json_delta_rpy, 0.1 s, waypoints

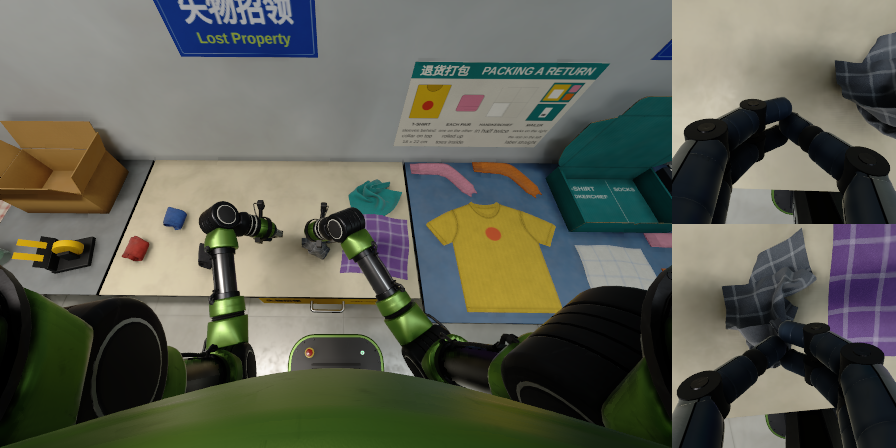R 466 44 960, 28 -2 -96, -5 -100 0, 0, tips 0 -7 146, 12 5 147, -12 4 146. L 474 216 960, 27 -1 -96, -4 -100 0, 0, tips 0 5 144, 12 -3 146, -12 -3 146. Base. Head 0 62. Camera 97 1 1754, 47 0 -88, 0 -100 0

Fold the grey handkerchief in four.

{"right": {"position": {"x": -19.3, "y": 0.5, "z": -12.6}, "rotation": {"roll": 0.1, "pitch": -2.0, "yaw": 0.0}, "thumb": {"thumb_x": 0.0, "thumb_y": 17.0, "thumb_z": -8.5}, "index": {"index_x": 0.0, "index_y": -13.7, "index_z": -6.7}, "middle": {"middle_x": 0.0, "middle_y": -10.9, "middle_z": -5.5}}, "left": {"position": {"x": -18.2, "y": 1.4, "z": -12.7}, "rotation": {"roll": 0.2, "pitch": -2.0, "yaw": 0.0}, "thumb": {"thumb_x": 0.0, "thumb_y": -1.7, "thumb_z": -0.7}, "index": {"index_x": 0.0, "index_y": 1.4, "index_z": -0.7}, "middle": {"middle_x": 0.0, "middle_y": 1.7, "middle_z": -0.8}}, "base": {"forward": -0.3, "left": -0.5, "turn_left": 0.0}, "head": {"pan": 0.2, "tilt": 0.0}}
